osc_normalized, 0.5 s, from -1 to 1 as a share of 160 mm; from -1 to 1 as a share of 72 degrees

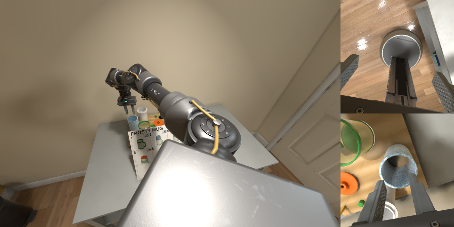R 605 -581 211, 0 0 -100, 88 47 0, 34. L 362 136 536, 0 0 -100, 0 -100 0, 110. Base. Head -67 40. Camera 83 -79 762, 30 -70 -65, -92 -39 0

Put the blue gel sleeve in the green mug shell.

[0.009, -0.019, -0.090, 0.000, 0.000, 0.000, 0.38, 0.000, 0.000, 0.000, 0.000, 0.000, 0.000, -1.00, 0.000, 0.000, 0.000, 0.000, 0.000]
